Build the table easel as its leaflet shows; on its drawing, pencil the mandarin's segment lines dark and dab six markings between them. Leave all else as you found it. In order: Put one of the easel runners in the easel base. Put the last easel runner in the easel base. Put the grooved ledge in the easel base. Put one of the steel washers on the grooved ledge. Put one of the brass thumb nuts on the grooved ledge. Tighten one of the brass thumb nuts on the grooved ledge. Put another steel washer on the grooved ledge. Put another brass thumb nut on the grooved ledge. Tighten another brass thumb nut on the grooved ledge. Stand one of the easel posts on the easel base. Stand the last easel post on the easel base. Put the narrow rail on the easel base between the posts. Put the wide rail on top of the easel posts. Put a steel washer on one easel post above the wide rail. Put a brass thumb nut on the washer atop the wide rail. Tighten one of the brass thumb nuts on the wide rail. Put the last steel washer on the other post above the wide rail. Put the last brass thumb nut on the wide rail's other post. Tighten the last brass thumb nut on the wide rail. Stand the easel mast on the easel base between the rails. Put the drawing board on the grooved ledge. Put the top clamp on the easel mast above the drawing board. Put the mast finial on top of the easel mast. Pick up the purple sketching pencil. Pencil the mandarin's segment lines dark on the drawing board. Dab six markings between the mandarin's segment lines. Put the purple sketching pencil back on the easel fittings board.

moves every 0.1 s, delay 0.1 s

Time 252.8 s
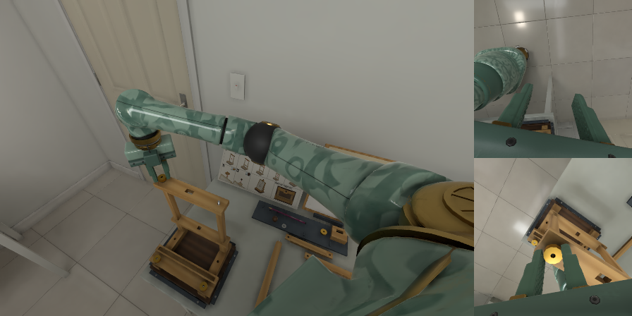C542 R445605344500600499596500526024e516563332 L372602239500600500429500571054e379550166 E465542

R501499500500556499500e500492503
R501499500499557498500
R501499499499557498500
R501499499499556499500
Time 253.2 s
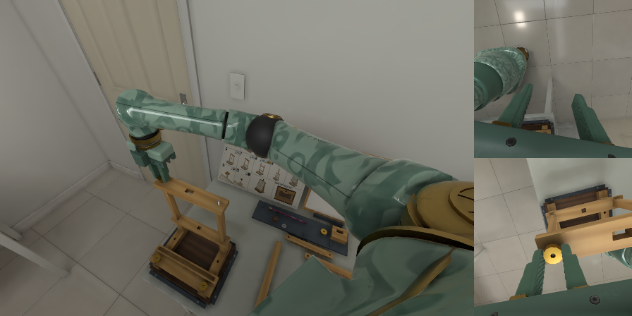C542 R445605344499600500585500447024e517559334 L372602239500600500429500571054e379550166 E465542

R501499499499556499500
R501499499499556499500
R500499499499557499500
R500499499499556499500
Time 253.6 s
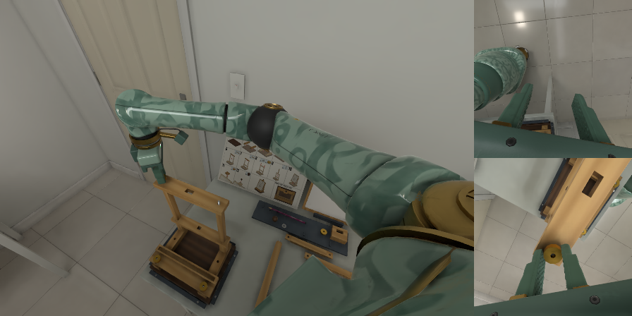C542 R445605344499600500518500402024e518554335 L372602239500600500429500571054e378550166 E465542

R500499499499556499500
R501499499499556500500
R501500499499557500500
R500499499499557500500
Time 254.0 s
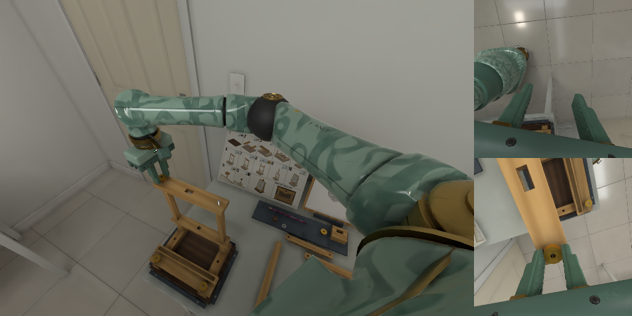C542 R445605344500600500440500420024e518549336 L372602239500600500429500571054e379550166 E465542

R500499499499556499500
R500500499500556499500
R500500499500553499500
R501500500500533500500
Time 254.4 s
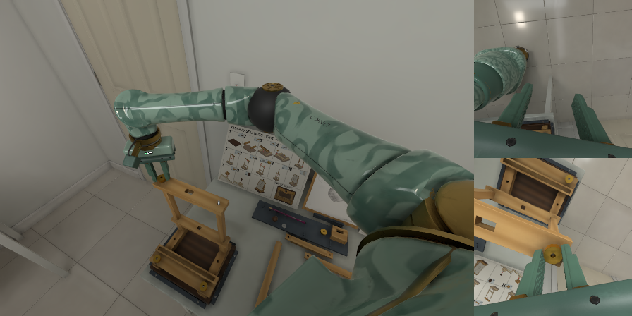C542 R445605344499600499400499491024e518544336 L372602239500600500429500571054e379550166 E465542

R501499500500512500510
R501499500500502499507
R501500500500496499500
R500500500500477500500
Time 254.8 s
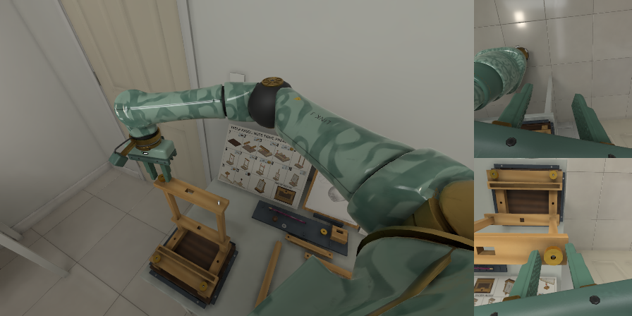C542 R445605344499600500402499520034e518543336 L372602239500600500429500571054e378550166 E465542

R500499500500456501500
R501499500500446501500
R501500499500444501500
R500500500500444501500
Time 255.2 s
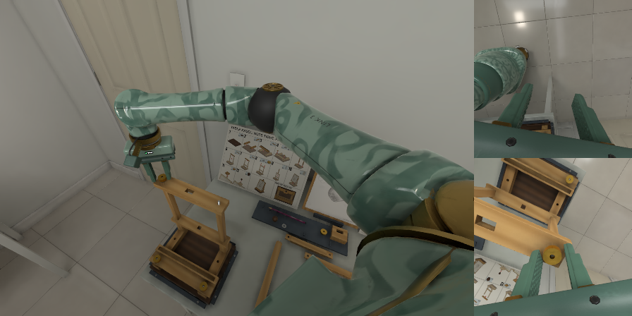C542 R445605344499600499405499468031e518546336 L372602239500600500429500571054e379550166 E465542

R500500500500444500500
R501500500500443500500
R500499500500443501500
R500500500500444501500
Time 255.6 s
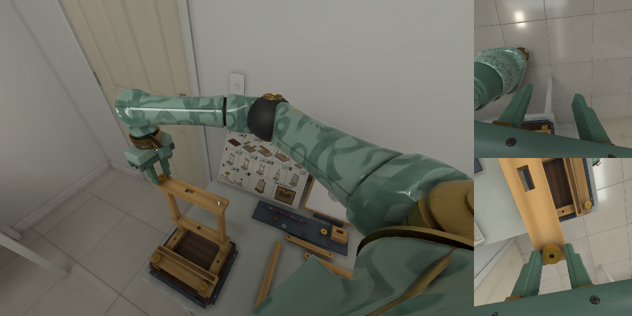C542 R445605344500600499460499409031e518551336 L372602239500600500429500571054e379550166 E465542

R501500500501444501500
R501500500501444501500
R501499500500444500500
R500500500500443500500e496513495
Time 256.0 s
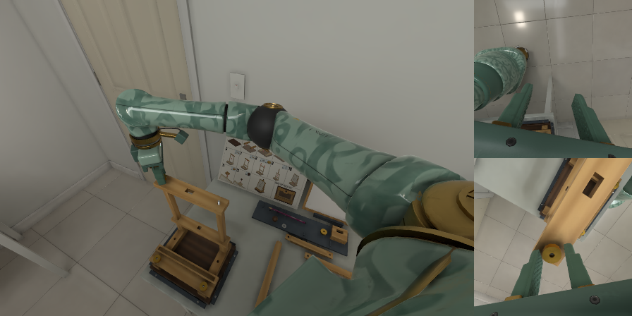C542 R446605344500600499540499408031e518555335 L372602239500600500429500571054e379550166 E465542

R500500500500443501500
R500500499500444501500
R501499500501444501500
R501500500501444501500
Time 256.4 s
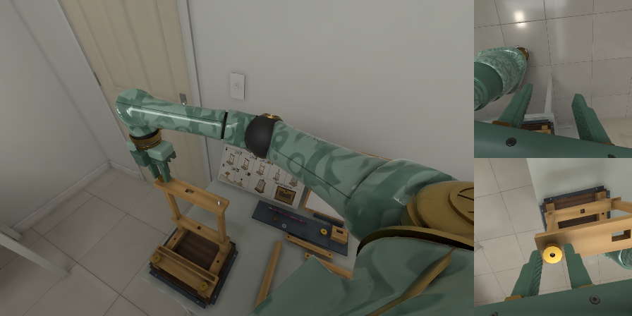C542 R445605344500600499595499468031e517560333 L372602239500600500429500571054e379550166 E465542

R500500500500444500500
R500500500500444500500
R500500500500444501500
R501500500500444501500
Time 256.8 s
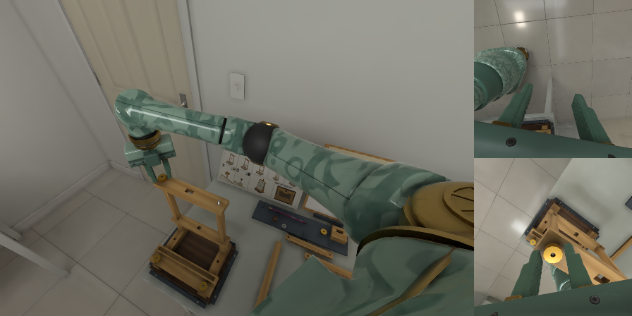C542 R445605344501600499588500548031e516564331 L372602239500600500429500571054e379550166 E465542

R501500500500443501500
R500499500501444501500e496512493
R500499499501448501500
R500500499500467500500
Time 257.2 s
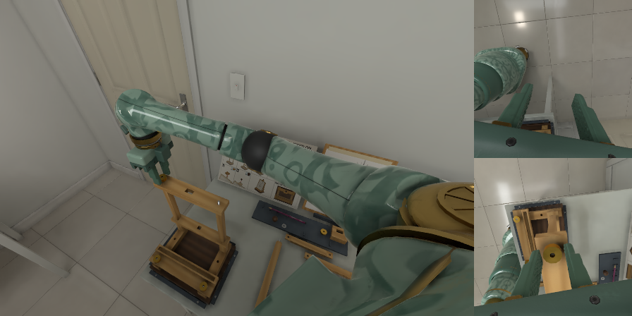C542 R445605344500600500524500597031e515568329 L372602239500600500429500571054e378550166 E465542

R501500500500487500469
hold
hold
hold
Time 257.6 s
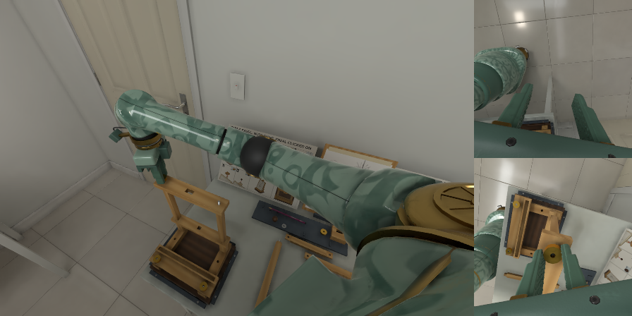C542 R446605344500600500494500600023e514570328 L372602239500600500429500571054e378550166 E465542

hold
hold
R500499500500524500500
R500499500500547499500
R500499500500557499500
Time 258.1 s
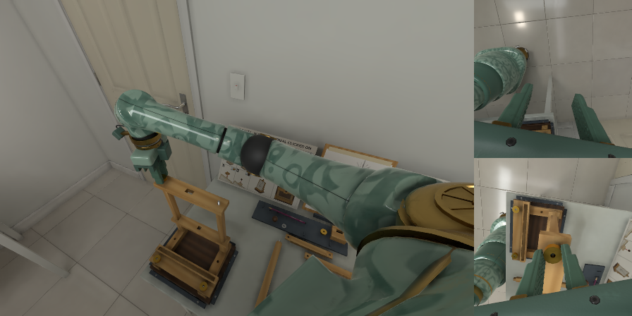C542 R445605344500600500517500599023e515569329 L372602239500600500429500571054e379550166 E465542

R501499499500557499500
R501499499500558500500
R501499500500558499500e502492504
R500499500500557499500
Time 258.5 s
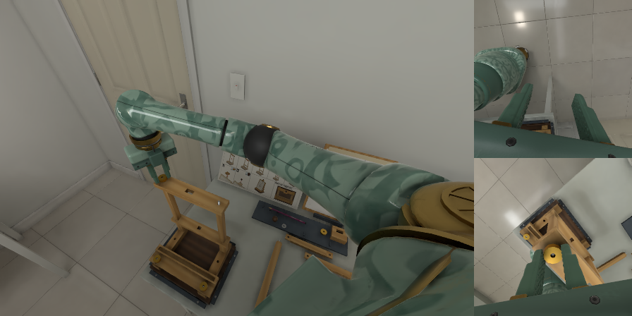C542 R446605344500600500585500552023e516565331 L372602239500600500429500571054e379550166 E465542

R500499499500557499500
R501499499500558499500
R501499499500558499500
R501499500500557499500
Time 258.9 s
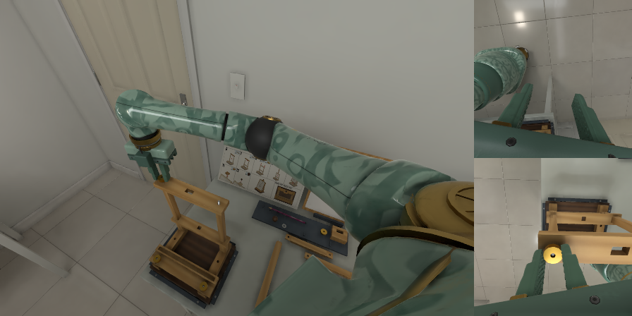C542 R445605344499600500596500471023e517561333 L372602239500600500429500571054e379550166 E465542

R501499499499557498500
R501499499499558499500
R501499499499558499500
R501499499499558499500
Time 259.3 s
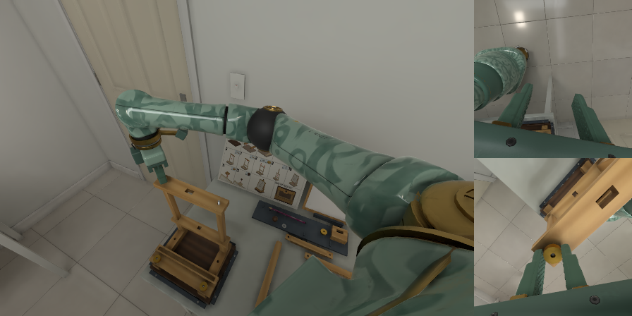C542 R446605344499600500542500409023e518556335 L372602239500600500429500571054e379550166 E465542

R500499499499558499500e499492501
R500499499499557499500
R500499499499557499500
R501499499499558500500
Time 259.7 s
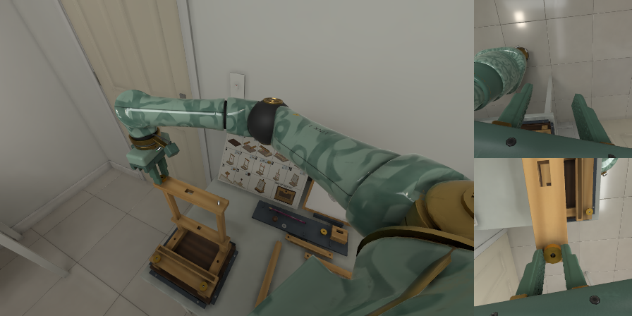C542 R445605344500600500460500408023e518552335 L372602239500600500429500571054e379550166 E465542

R501500499499558500500
R500500499499558499500
R500500499499558499500
R501500499500558499500
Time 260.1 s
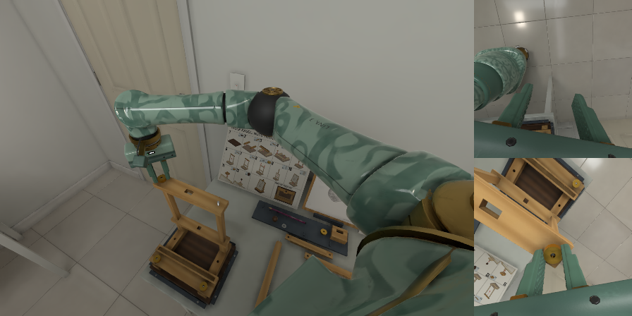C542 R445605344500600499405499470023e518547336 L372602239500600500429500571054e378550166 E465542

R501500500500554499500
R500500500500486500500
hold
hold
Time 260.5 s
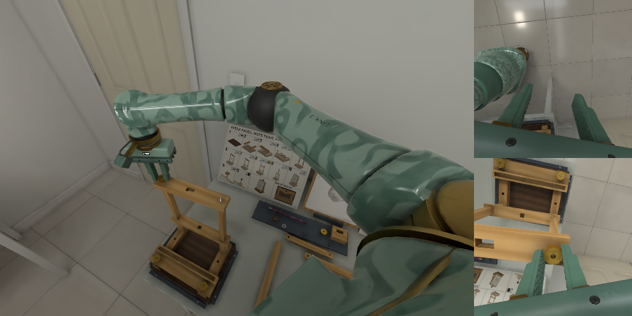C542 R445605343500600499400500491024e518544336 L372602239500600500429500571054e379550166 E465542

hold
hold
R501500500500516500500
R501500500500533500500
R500500500500542500500
